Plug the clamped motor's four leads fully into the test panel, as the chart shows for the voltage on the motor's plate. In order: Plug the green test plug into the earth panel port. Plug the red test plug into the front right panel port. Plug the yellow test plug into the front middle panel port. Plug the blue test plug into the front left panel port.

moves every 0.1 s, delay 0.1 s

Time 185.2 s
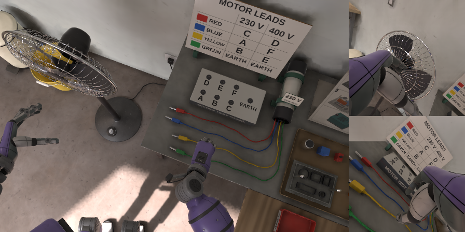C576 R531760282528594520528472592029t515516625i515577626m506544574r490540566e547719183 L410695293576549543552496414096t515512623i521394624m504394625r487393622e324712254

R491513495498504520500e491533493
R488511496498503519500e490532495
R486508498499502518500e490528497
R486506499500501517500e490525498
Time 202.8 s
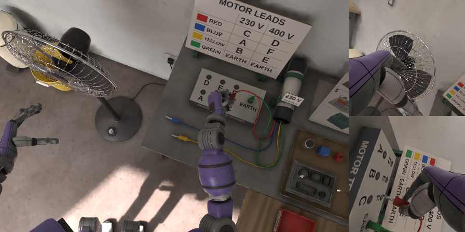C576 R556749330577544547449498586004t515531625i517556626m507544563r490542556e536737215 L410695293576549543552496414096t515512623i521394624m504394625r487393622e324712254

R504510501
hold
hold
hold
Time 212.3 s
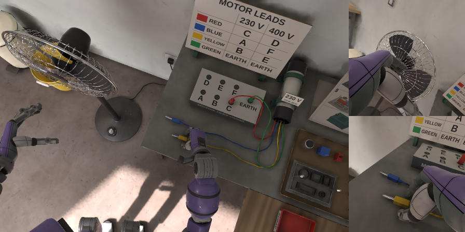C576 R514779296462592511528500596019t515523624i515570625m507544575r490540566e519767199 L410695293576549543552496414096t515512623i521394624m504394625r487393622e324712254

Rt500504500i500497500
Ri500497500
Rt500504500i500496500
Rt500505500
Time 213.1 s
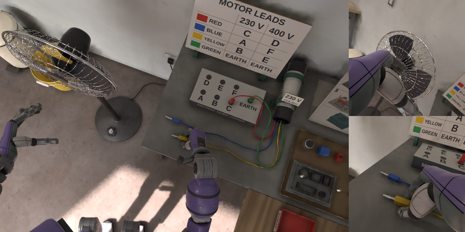C576 R513779295462592511528500596011t516527625i516562625m507544575r490540566e519767199 L410695293576549543552496414096t515512623i521394624m504394625r487393622e324712254

Rt499507499i500496500
Rt499508499i500495500
Rt499507500i501494500
Rt500506498i501495498m500500499
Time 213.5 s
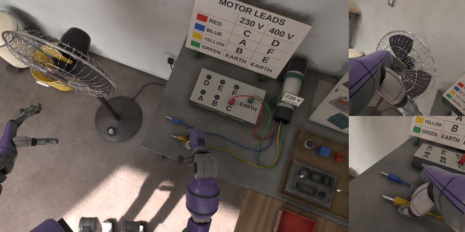C576 R513779296462592511528500596005t516531625i516558626m507544575r490540566e519767199 L410695293576549543552496414096t515512623i521394624m504394625r487393622e324712254

R501496502500499499500t500514495i502488495m500500497r500500498
R501485503500498496500t501521492i503481491r500500497
R502475504502496491500t501519494i503482493m500500497r500500497
R501471504503494486500t501511497i502489496m500500497r500500497
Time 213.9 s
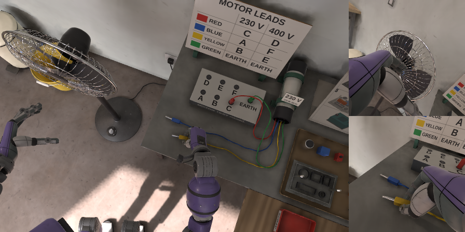C576 R514775296466593511526498597003t515533624i516557625m507544572r490540563e520766201 L410696293576549543552496414096t515512623i521394624m504394625r487393622e324712254

R501472504503493484500t501509497i502491497m500500497r500500497
R501473505503493484500m500500497r500500497
R502474506503492483500m500500497r500501497
R503476507503492483500m500500497r500501497
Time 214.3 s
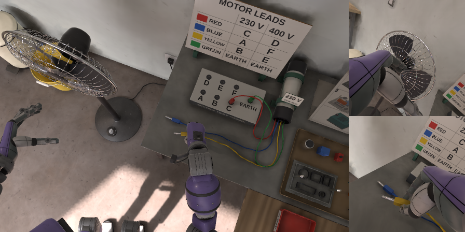C576 R515763299488599512514489598003t515532624i517557625m507544568r490540560e526759205 L410695293576549543552496414096t515512623i521394624m504394625r487393622e324712254

R504479507503493483500
R505480509504493483500m500500497r500501498
R506483511504492484500
R507485512503492483500
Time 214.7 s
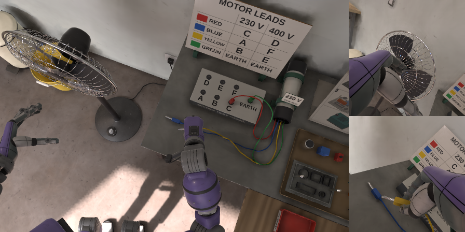C576 R518754302513598517499483598003t515532624i517557626m507544565r490542557e530752210 L410695293576549543552496414096t515512623i521394624m504394625r487393622e324712254

R508488514503493483500t502510498m500501498r500501499
R510490515504493483500
R511492515504492483500t502511497i501490496
R510494516503492483500t501513496i501487495
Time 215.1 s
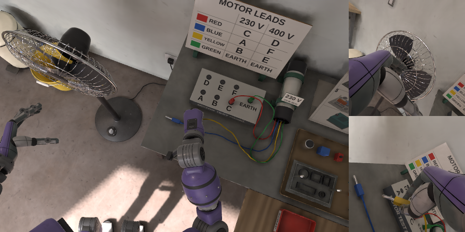C576 R523748309535590524483481597004t516532625i517557625m507545562r490543556e531747214 L410695293576549543552496414096t515512623i521394624m504394625r487393622e324712254

R511497517503493483500t501515495i502486494
R512499517504493483500t501517494i503484494
R512500516504492483500t501519493i503482492
R512500516504493483500t502521492i504480491
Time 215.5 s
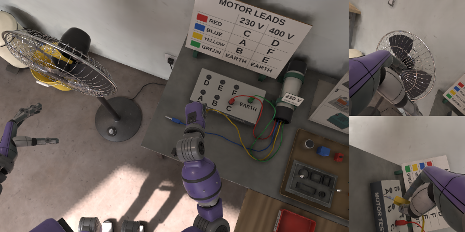C576 R529747316554577533467484593003t517533624i516557625m507545562r490543556e532745215 L410695293576549543552496414096t515512623i521394624m504394625r487393622e324712254

R513501518504493483500
R513502518503492484500
R514503519503492483500t501520493
R515504520504493482500
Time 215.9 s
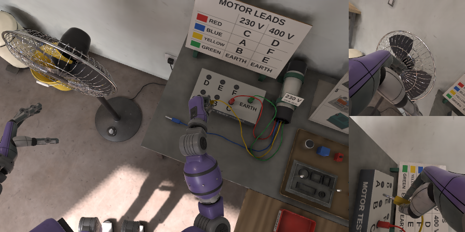C576 R536746325568560543453490588003t517533624i516557625m507545562r490543555e533744216 L410695293576549543552496414096t515512623i521394624m504394625r487393622e324712254

R515507520504493483500
R515510520503493485500
R513514517502494489500
R508516511
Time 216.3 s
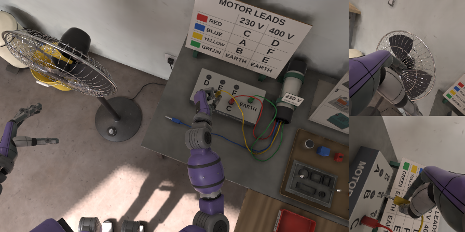C576 R543749334575540552443499582003t517533624i516557625m507545562r490543556e532744218 L410695293576549543552496414096t515512623i521394624m504394625r487393622e324712254

R504513505501499498500t501517494i503483493
R501507501t500511496i502489496
Rt499509497i501491497
hold
